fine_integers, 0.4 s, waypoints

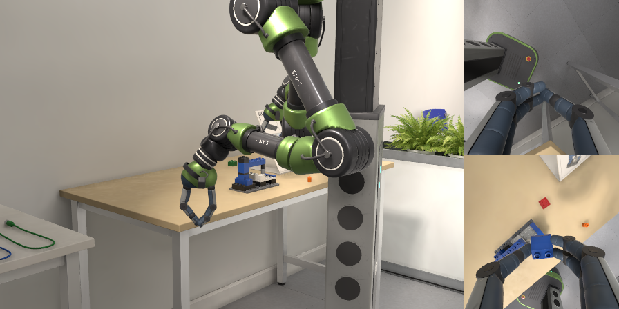R 272 -686 960, 9 -21 -97, -88 -48 2, 25, tips 0 -21 144, 12 21 146, -12 22 146. L 253 191 882, 0 0 -100, 94 35 0, 0, tips 0 6 144, 12 -3 146, -12 -3 146. Base. Camera -267 1553 1310, 30 -94 -17, -95 -30 0
27247,-68635,95978,25744,-15269,2866,2517,0,-2076,14398,1151,2144,14610,-1151,2158,14633,25264,19091,88234,-17947,-25782,-40,0,0,625,14411,1151,-265,14601,-1151,-263,14610,0,0,0

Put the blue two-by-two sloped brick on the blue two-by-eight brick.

27495,-64359,94836,20862,-23230,-368,1031,0,519,13206,1151,-107,13712,-1152,-82,13785,25285,19112,88223,-18071,-25752,-64,0,0,587,14367,1152,-102,14525,-1152,-97,14533,-53,-36,5
